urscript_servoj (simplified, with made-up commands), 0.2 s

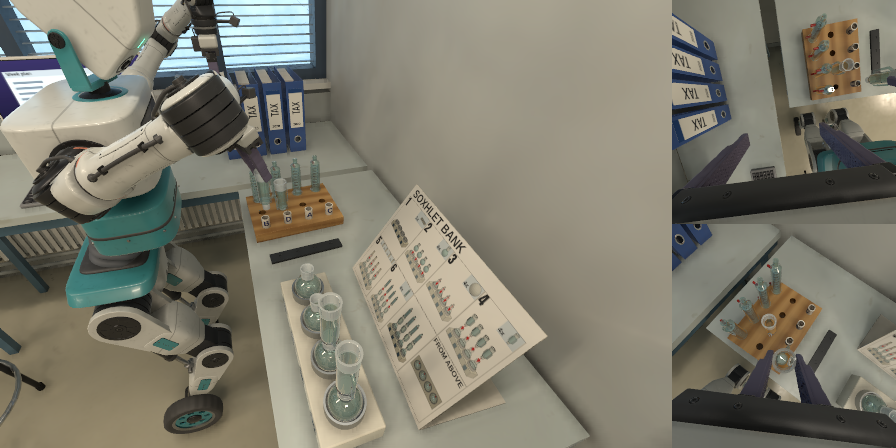R joints 122 27 -99 126 -83 71 71, 372 -25 227, 32 18 -93, 47 -88 0, 39. L joints 137 67 -94 117 -53 115 -122, 300 299 352, 0 0 -100, 0 -100 0, 128. Torso joints 324. Base. Camera 322 -805 672, 25 73 -63, 95 -31 2
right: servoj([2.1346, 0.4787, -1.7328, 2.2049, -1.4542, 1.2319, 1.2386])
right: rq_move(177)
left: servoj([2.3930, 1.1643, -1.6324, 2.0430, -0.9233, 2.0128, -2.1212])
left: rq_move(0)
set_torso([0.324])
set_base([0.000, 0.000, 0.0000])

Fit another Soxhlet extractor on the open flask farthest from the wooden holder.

right: servoj([2.1934, 0.5493, -1.7682, 2.2426, -1.4314, 1.2663, 1.3524])
right: rq_move(197)
left: servoj([2.3932, 1.1632, -1.6324, 2.0440, -0.9233, 2.0124, -2.1198])
